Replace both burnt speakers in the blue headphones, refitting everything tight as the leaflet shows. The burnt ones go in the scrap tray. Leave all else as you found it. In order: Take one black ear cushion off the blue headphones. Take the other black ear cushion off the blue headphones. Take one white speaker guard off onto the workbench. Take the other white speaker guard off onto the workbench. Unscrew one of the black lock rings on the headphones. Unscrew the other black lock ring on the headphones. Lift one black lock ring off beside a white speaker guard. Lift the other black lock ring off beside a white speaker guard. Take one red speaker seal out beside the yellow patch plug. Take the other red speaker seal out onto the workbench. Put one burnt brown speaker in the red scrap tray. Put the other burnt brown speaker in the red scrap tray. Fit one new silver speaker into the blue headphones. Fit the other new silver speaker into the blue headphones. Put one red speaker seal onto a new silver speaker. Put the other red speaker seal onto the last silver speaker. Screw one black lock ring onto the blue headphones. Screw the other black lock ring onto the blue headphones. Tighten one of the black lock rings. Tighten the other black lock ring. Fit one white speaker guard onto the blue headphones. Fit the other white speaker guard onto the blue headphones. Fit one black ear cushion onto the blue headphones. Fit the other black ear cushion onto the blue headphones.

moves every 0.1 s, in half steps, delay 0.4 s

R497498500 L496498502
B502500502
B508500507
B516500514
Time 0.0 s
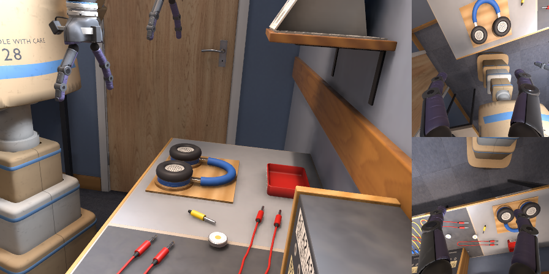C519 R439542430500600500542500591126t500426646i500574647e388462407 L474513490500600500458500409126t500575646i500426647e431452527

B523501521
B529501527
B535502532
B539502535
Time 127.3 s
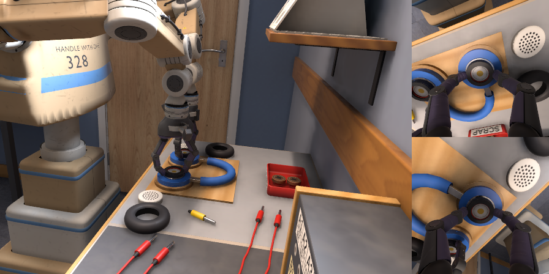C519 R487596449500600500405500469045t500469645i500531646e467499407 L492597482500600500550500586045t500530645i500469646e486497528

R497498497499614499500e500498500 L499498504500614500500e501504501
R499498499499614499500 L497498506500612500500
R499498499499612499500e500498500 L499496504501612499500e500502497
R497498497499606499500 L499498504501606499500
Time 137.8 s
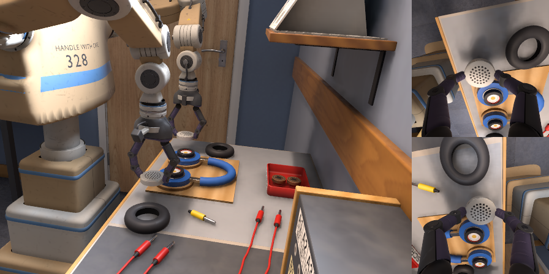C519 R476590429501600500408501540052t500466645i500535646e461489387 L491590505500600500595500468052t500534645i500465646e488490550

R523506549501594499500 L500514462499554499500
R515510536501592499500 L501510482499534499500
R509512522500584497500
R503508511500556500500 L497498500499502499500
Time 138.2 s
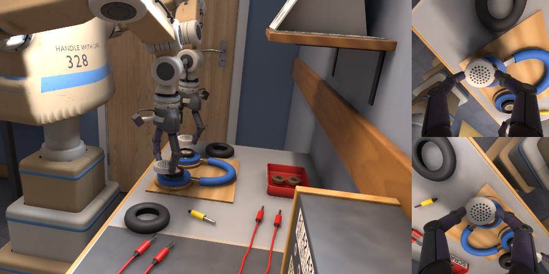C519 R483588441500600500452500588052t500466645i500535646e465491398 L492589488499600501574501433052t500534645i500465646e486489533

hold
R497498500501504499500
hold
hold
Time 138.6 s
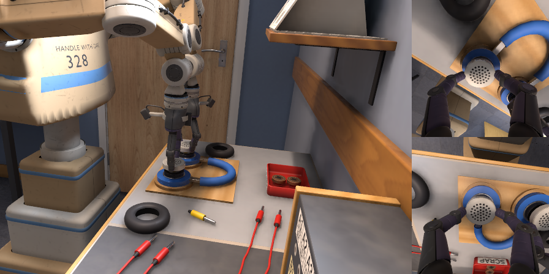C519 R486591449500600500515500599052t500466645i500535646e467498405 L492591483499600501554501416052t500534645i500465646e485490527

hold
R497502500 L499504499
R497508500 L499508499
L499508499
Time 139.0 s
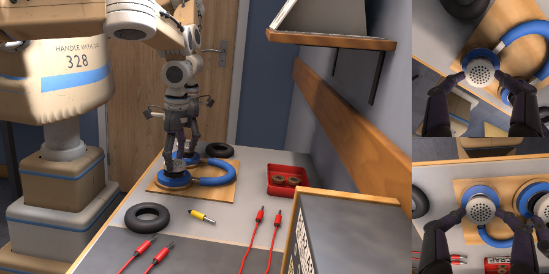C519 R487591449500600500525500597052t500466645i500535646e467499404 L492591483500600500554500416052t500534645i500465646e485490528

R497504500
R497504500 L497502500
R497506500 L497504500
L497504500
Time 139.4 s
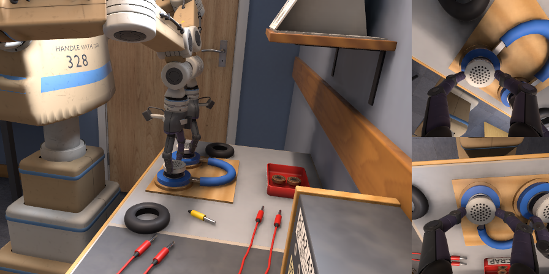C519 R487593449500600500525500597052t500466645i500535646e467500404 L492593483500600500554500416052t500534645i500465646e485491527

hold
hold
hold
L499506501
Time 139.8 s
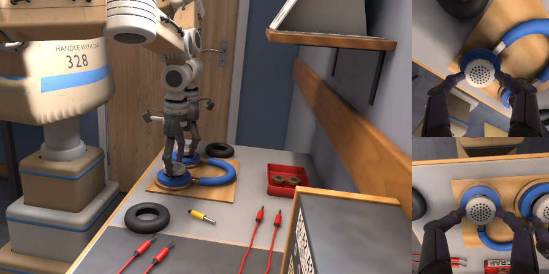C519 R486594449500600500525500597052t500466645i500535646e467501405 L492594482500600500554500416052t500534645i500465646e485492527

L499514501
L499516501
L499514501500500500500
R499506501 L499518501
R499514501 L497522503
